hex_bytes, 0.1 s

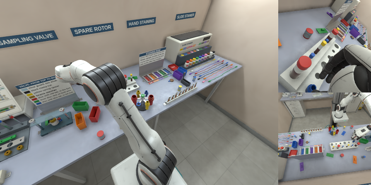R -311 595 586, 1 100 -1, 76 -1 65, 35, tips 31 38 177, 30 93 178, 6 95 178, -14 57 94, -31 55 84. Base. Head -32 45. Camera 702, 0 70 71, 100 0 0

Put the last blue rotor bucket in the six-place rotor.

803803807800800800BEE800800800800800800800800800800800800800800800800800800800800
